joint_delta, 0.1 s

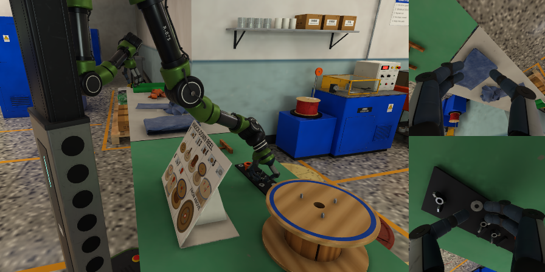R joints 10 13 51 -48 -54 -90, 514 -367 826, 1 -4 -100, -28 96 -4, 23, tips 0 -21 129, 12 19 131, -12 20 130. L joints 21 -12 135 -43 -97 -111, 365 422 1156, 21 15 -97, -20 97 11, 46, tips 0 32 146, 12 -31 146, -12 -31 146. Torso joints 843. Base. Camera -299 -888 1385, 63 69 -36, 74 -67 1

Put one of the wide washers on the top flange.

R501525429477530546501t500500501i500501501m500500500 L501501500500500499501i500500500m500500500 B500500500
